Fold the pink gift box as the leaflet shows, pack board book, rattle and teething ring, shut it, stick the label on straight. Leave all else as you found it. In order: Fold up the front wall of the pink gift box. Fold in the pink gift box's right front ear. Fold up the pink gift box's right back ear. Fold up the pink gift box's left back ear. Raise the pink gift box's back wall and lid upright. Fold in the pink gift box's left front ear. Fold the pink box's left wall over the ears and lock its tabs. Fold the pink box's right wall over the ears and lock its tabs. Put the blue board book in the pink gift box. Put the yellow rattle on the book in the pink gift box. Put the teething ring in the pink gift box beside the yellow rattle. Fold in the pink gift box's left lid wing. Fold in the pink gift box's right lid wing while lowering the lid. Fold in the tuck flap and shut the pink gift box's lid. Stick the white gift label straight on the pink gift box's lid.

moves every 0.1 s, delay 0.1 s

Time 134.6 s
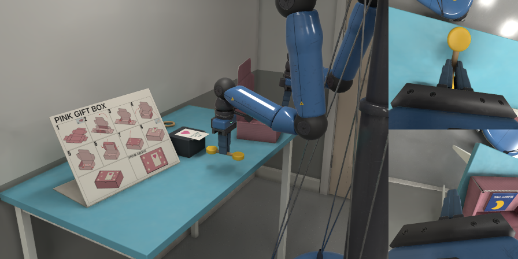C521 R598660744484599495490493401000e636611672 L520658612499600500445499416011e579615560

R500500500 L534496534501519499500
L534496535501519499500
L533495536500519499500
L532495538500519499500
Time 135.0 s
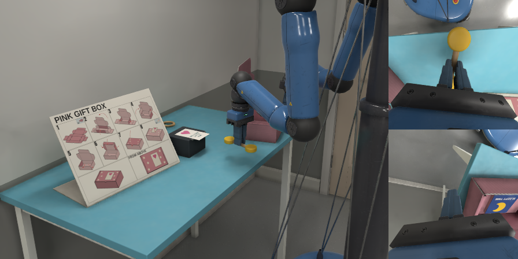C521 R598661744484599495490494401000e636611672 L535656628499600500424499436011e573615559

L530495541501519499500
L528494543501519500500
L526494545500519500500
L524495547500519499500
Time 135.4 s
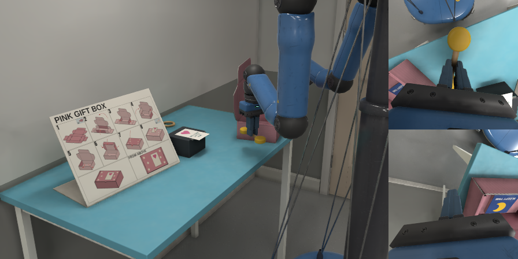C521 R598661744484599495490494401000e636611672 L549654645499600500408499460011e566616570

L521495550500519499500
L519495551501518500500
L518494551501518500500
L518494552501519500500
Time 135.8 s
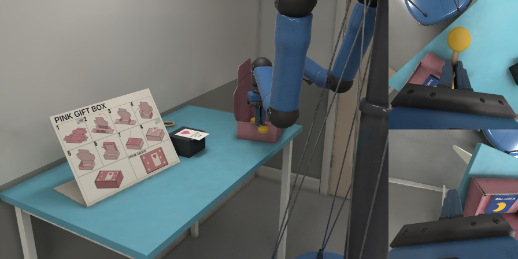C521 R598661744484599495490494401000e636611672 L558652667500600500401500488011e564615590

L518494552501518500500
L518495551500518499500
L517499550500518499500
L516505546501517500500
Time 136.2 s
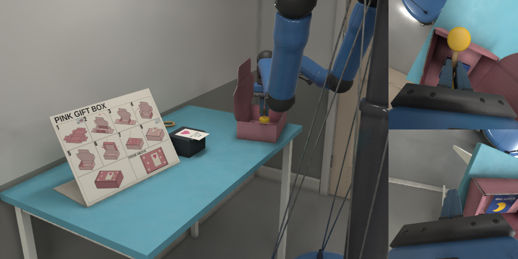C521 R598661744484599495490494401000e636611672 L566650690500600499401500517011e566607612

L511519532501511500500
L506534516501506500500
L502539506
L500536501
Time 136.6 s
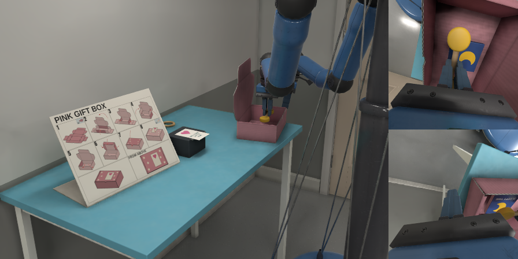C521 R598662744484599495490493401000e636611672 L571659705500600499406500534011e568600625

L499525499
L499514499
L499506499
L499506498500500500514
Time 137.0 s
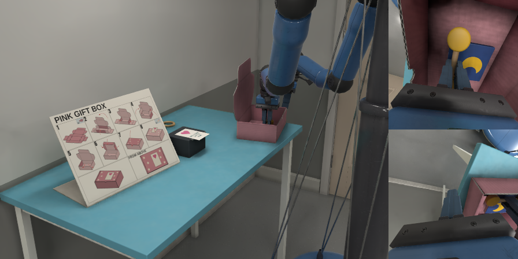C521 R598661744484599495490494401000e636611672 L571669706500600500406500535011e568599627

hold
hold
L500505499
L500500500
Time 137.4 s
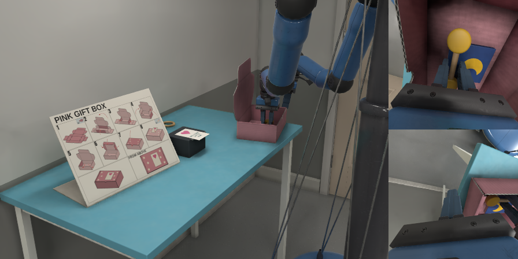C521 R598662744484599495490494401000e636611672 L571671705500600500406500535025e568599626

hold
hold
hold
hold
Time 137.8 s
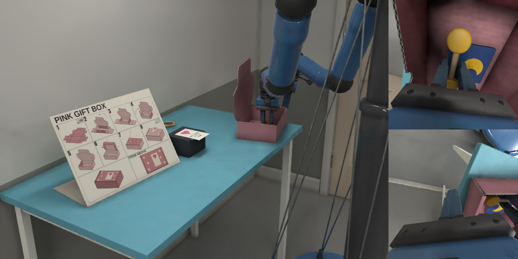C521 R598661744484599495490494401000e636611672 L571671705500600500406500535025e568599626

L500487500
L500473500
L500464500
L500461499
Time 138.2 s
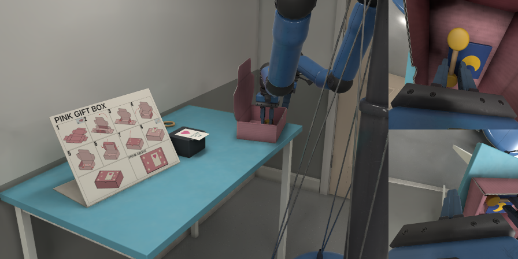C521 R598662744484599495490493401000e636611672 L571665705500600500406500535025e568600625

L500464500
L500471500
L500484500
L500495500
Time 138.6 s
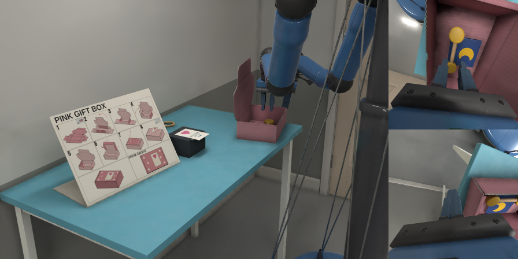C521 R598661744484599495490494401000e636611672 L571649705500600500406500535025e568600625

hold
hold
B500500499
B504498492
B511494478
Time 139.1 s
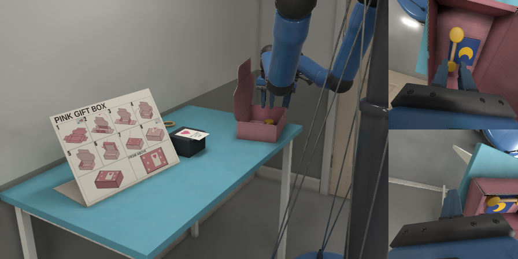C521 R598661744484599495490494401000e636611672 L571648705500600500406500535025e568599626

B519491464
B525488453
B528485446
B529484444
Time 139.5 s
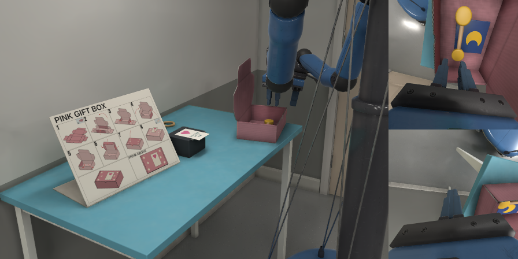C521 R612661752483599497480494402000e642611678 L581648717500600500410500544025e569599639

B527485446
B523488452
B518491463
B511494477
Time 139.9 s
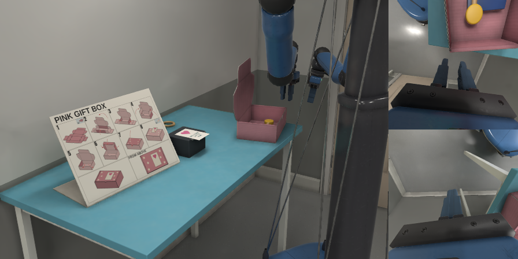C521 R636662766483599499464493407000e653611687 L600649736500600500419500558025e575599660

hold
hold
hold
hold
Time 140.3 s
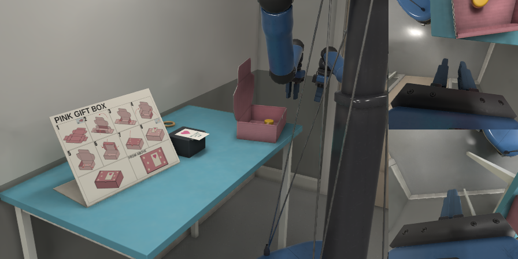C521 R642662768483598500460493409000e656611688 L605648740500600500421500562025e577599665

hold
hold
L489492510501498500504
L476482518502495501506
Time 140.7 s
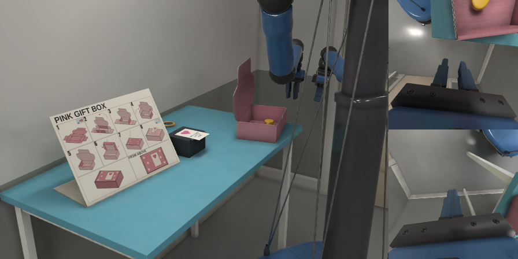C521 R642661768483599501460494409000e656611688 L605648739500600500421500562025e577599665

L469475523503493501500
L465474526503493501508
L464473528503493501500
L465474528504492501503
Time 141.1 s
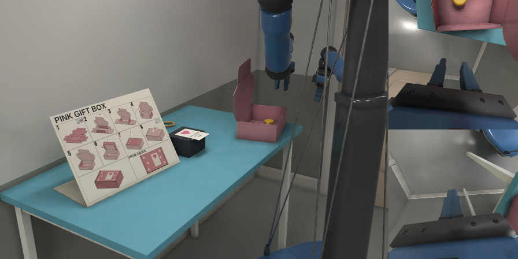C521 R642661768483599501460494409000e656611688 L592639749499600504416497554033e573596671

L465474528504492501500
L463474527503492501504
L461476524503492501500
L458479522504491501505
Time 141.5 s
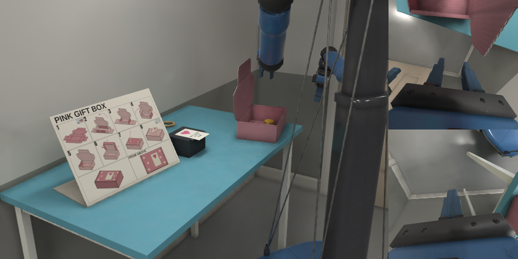C521 R642662768483599501460493409000e656611688 L576627762497600509410493543040e567589680

L455484518504490501500
L452489514504489501504
L450495509504488500500
L449498504503488500505
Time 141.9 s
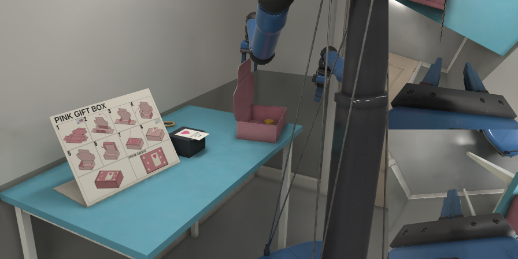C521 R642661768483599501460494409000e656611688 L555620770494599513405490528049e559584685

L449502501503488500500
L449505499503488500504
L449507497503488500500
L449506497503487500504
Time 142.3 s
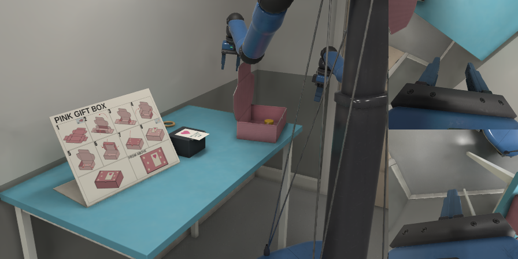C521 R642661768483599501460494409000e656611688 L532621771491598517401490509058e549583684

L449506497503487499500
L449506497504488499505
L449507497503488500500
L449507497503488500505
